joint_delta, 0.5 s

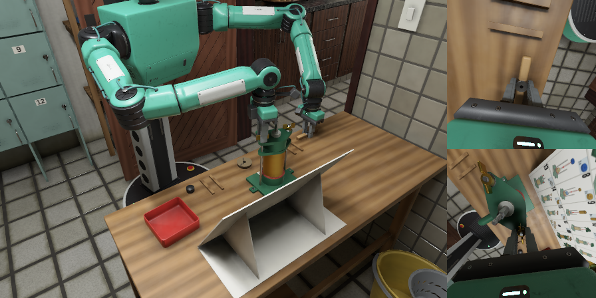R joints 81 19 -77 80 -101 98 1, 661 -57 217, 0 0 -100, 85 -53 0, 17. L joints 89 47 -120 89 -91 59 -62, 610 338 13, 0 0 -100, -97 23 0, 25. Torso joints 630. Base. Camera 1154 -720 768, -57 57 -59, 72 69 -3

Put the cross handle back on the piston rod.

R495497508498494507679493 L499500500499499499500490
